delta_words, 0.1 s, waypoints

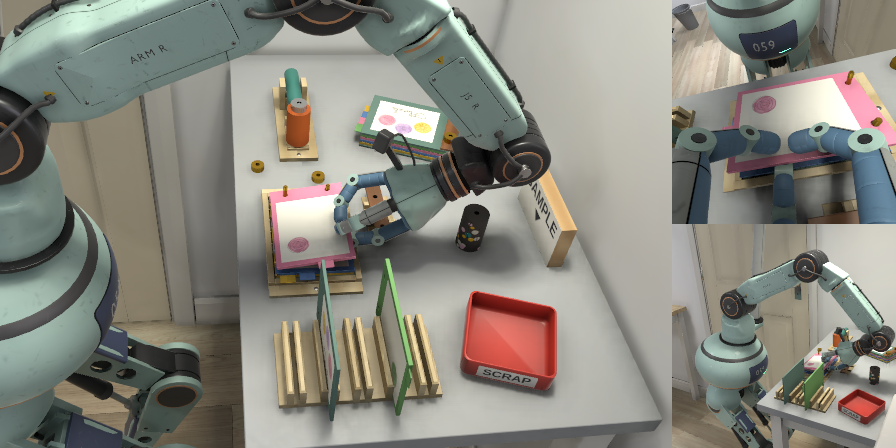R 56 713 686, -83 55 -8, 29 55 78, 9, tips 0 -12 132, 11 6 133, -10 6 151. Base. Camera 1558, 5 72 70, 100 -7 0

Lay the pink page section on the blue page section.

R left 1 near 1 tipaway 1 open 3t500500500i500500500m498504498 B499500500
